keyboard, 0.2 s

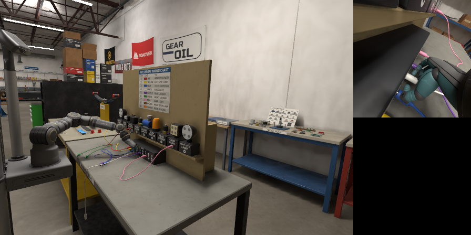R -288 476 1339, 26 92 29, 63 7 -77, 20, tips 15 14 90, 14 55 92, 6 37 54. Base. Camera 1383, 1 15 99, 100 -4 0

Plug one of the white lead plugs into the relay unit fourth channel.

> a8 r22 s7 x12 thumb 0 12 -2 index 2 -11 -6
